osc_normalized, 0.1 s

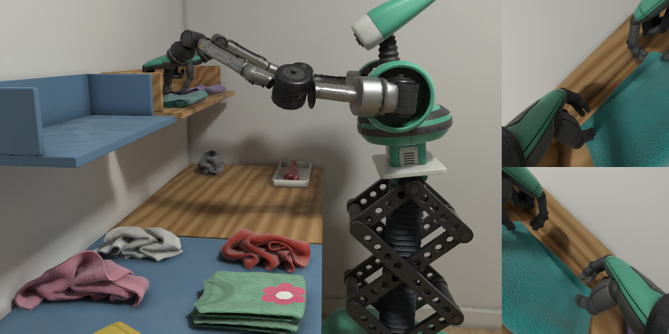R 762 -70 395, 27 9 -96, 92 26 28, 28, tips 15 25 124, 24 69 126, 6 68 125, -10 40 63, -22 40 58. L 769 129 392, 27 -7 -96, -92 26 -28, 31, tips 15 -24 124, 23 -70 124, 6 -70 125, -10 -41 64, -22 -39 59. Base. Camera 243 1557 511, 15 -96 -23, -99 -15 0

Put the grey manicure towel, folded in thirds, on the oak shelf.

[0.014, 0.002, 0.010, 0.004, -0.023, 0.001, 0.45, 0.000, 0.000, 0.000, 0.000, 0.000, 0.000, 0.000, 0.000, 0.000, 0.000, 0.000, 0.000, 0.000, 0.000, 0.000, 0.009, 0.003, 0.014, -0.007, -0.027, -0.001, 0.44, 0.000, 0.000, 0.000, 0.000, 0.000, 0.000, 0.000, 0.000, 0.000, 0.000, 0.000, 0.009, 0.000, 0.000, 0.000, 0.000, 0.000, 0.000]
